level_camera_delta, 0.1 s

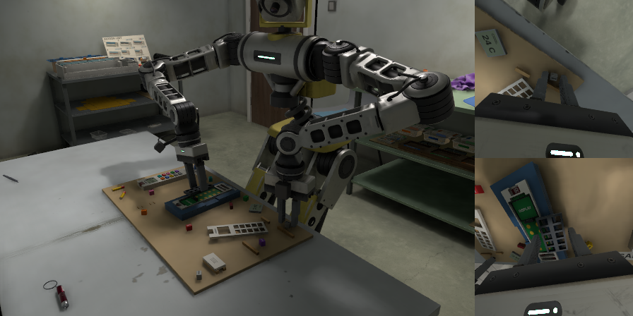R -123 489 999, 15 97 -18, -56 24 80, 54. L 113 504 828, 0 100 0, 84 0 -54, 23. Base. Camera 1250, -1 38 93, 100 2 0

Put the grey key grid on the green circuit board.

R499500501500500500478 B500500500
